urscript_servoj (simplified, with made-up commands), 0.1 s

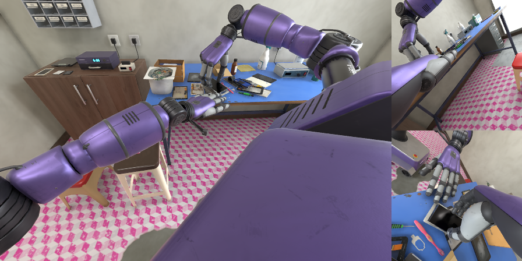R joints -38 101 69 76 123 -88 -82, 726 -789 737, 10 -13 -99, 20 97 -11, 59, tips 24 37 218, 42 120 219, 11 124 220, -18 75 98, -39 74 89. L joints 100 -21 -91 71 60 -32 23, 587 -580 598, 4 -38 -92, -16 91 -38, 52, tips 97 -182 130, 46 -250 171, 8 -270 177, -31 -254 171, -70 -215 149. Torso joints 92. Camera 225 -62 1120, 49 -55 -68, -74 -67 1
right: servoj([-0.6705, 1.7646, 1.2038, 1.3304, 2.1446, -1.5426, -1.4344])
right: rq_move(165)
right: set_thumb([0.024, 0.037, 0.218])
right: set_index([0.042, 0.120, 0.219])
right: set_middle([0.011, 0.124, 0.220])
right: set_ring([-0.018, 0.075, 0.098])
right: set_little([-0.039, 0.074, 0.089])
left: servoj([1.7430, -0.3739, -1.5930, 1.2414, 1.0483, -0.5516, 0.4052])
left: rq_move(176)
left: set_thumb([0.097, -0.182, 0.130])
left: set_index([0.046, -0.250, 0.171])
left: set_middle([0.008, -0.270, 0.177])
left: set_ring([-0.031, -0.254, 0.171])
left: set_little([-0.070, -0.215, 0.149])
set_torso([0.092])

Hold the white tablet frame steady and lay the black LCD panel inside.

right: rq_move(188)
right: set_thumb([0.027, 0.051, 0.216])
right: set_index([0.041, 0.115, 0.218])
right: set_middle([0.011, 0.118, 0.218])
right: set_little([-0.038, 0.074, 0.089])
left: servoj([1.7465, -0.3776, -1.5936, 1.2364, 1.0581, -0.5591, 0.4021])
left: rq_move(177)
left: set_index([0.047, -0.253, 0.167])
left: set_middle([0.007, -0.268, 0.180])
